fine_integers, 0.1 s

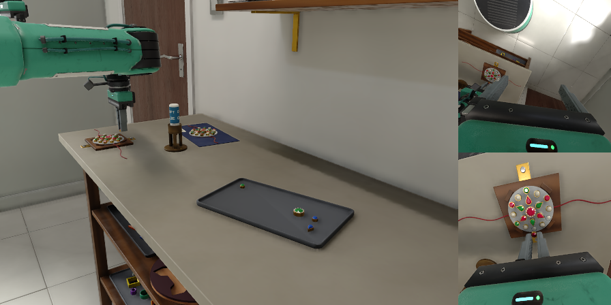R 622 144 846, -1 -1 -100, 24 97 -1, 11. L 426 392 1111, 0 0 -100, 0 100 0, 110. Base. Camera -56 -948 1174, 70 64 -32, 67 -74 0
62163,14375,84623,-3872,-31129,176,1130,42646,39212,111132,24,-31400,31,11000,0,0,0

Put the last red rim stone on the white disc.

62268,14598,83912,-3877,-31174,108,913,42660,39143,111148,21,-31407,9,11000,9,-19,4
